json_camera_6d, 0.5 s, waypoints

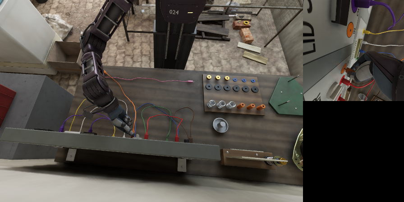R -73 118 518, 77 63 -9, -24 41 88, 0, tips 15 31 104, 13 49 105, 6 38 52, -9 36 47, -18 35 43. Base. Camera 739, -3 -36 -93
{"arm": {"position": [-0.073, 0.118, 0.518], "rotation": [-0.594, 0.658, -0.462, -0.236, 0.407, 0.882], "gripper": 0.000, "thumb": [0.015, 0.031, 0.104], "index": [0.013, 0.049, 0.105], "middle": [0.006, 0.038, 0.052], "ring": [-0.009, 0.036, 0.047], "little": [-0.018, 0.035, 0.043]}, "base": [0.000, 0.000, 0.000]}

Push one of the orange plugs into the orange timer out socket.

{"arm": {"position": [-0.073, 0.120, 0.517], "rotation": [-0.596, 0.657, -0.462, -0.236, 0.407, 0.882], "gripper": 0.000, "thumb": [0.018, 0.055, 0.093], "index": [0.019, 0.025, 0.093], "middle": [0.006, 0.038, 0.052], "ring": [-0.009, 0.036, 0.047], "little": [-0.018, 0.035, 0.043]}, "base": [0.000, 0.000, 0.001]}
